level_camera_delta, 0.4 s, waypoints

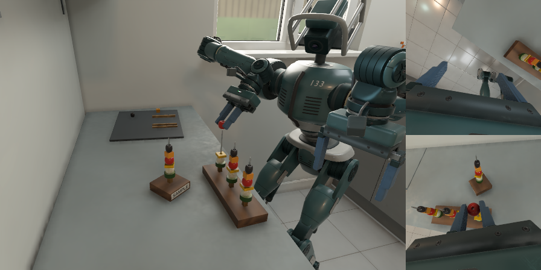R 71 305 745, -58 71 -40, -56 1 83, 27. L 285 276 417, 0 100 0, -59 0 80, 110. Base. Camera 508, 1 42 91, 100 -3 0

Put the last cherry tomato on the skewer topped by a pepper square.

R499534499500500500498 L500500500 B500500500
